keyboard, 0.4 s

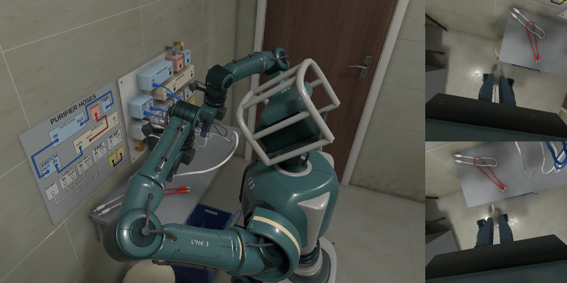R -19 562 896, -21 97 12, 40 -2 92, 13. L -110 565 675, -24 96 11, 38 -1 92, 13. Base. Camera 1763, 1 56 83, 100 -1 0

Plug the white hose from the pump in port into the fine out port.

R> x13 L> x13 B 3 -31 0.0
